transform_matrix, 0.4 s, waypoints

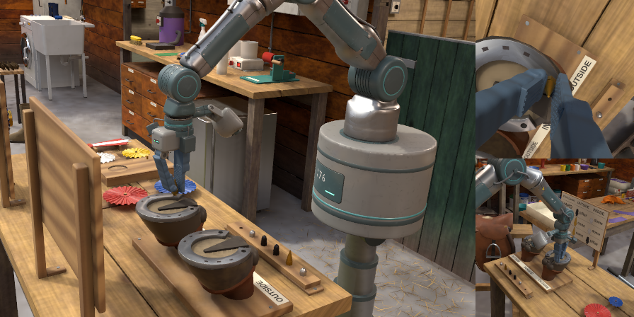R 652 93 139, 0 -1 -100, -94 -35 1, 11. Base. Camera 1004 1180 622, -40 -85 -34, -91 40 5
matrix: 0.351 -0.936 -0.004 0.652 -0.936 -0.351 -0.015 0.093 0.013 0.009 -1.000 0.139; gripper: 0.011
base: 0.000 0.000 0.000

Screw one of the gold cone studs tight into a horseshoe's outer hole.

matrix: -0.574 -0.819 -0.003 0.653 -0.819 0.574 -0.009 0.099 0.010 -0.003 -1.000 0.139; gripper: 0.008
